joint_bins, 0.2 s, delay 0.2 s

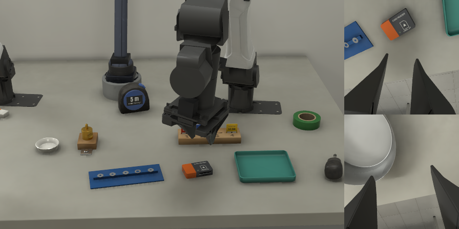R joints 1 27 73 82 91 0, 399 -295 117, -3 -1 -100, -2 100 -1, 75. L joints 13 22 84 74 85 -11, 379 220 98, -1 -9 -100, 40 91 -9, 36. Camera 1322 244 639, -88 -8 -47, -8 100 -1

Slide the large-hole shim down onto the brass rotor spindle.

128 128 128 128 128 128 255 150 127 139 112 124 104 71
